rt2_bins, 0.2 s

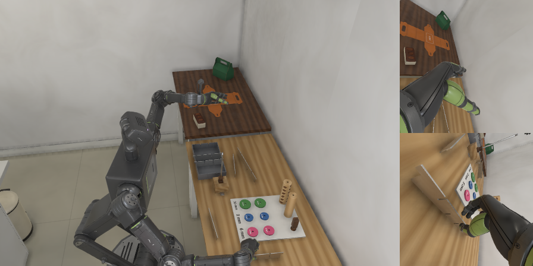R 623 -231 54, 53 18 -83, -21 98 8, 20, tips 15 29 125, 24 64 125, 6 64 125, -10 40 66, -21 39 60. L 441 473 451, 97 3 -25, 10 -97 24, 96, tips 15 12 123, 21 -106 124, 4 -106 125, -13 -107 122, -28 -104 102. Base. Camera 450 -1087 1441, -8 78 -62, 99 10 1

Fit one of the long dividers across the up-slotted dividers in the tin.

0 128 128 116 128 128 128 204 128 128 128 128 128 128 128 128 128 128 128 128 128 128 128 128 128 128 128 128 128 0 128 128 128 128 128 128 128 128 128 128 128 128 128 128 128 128 128 128
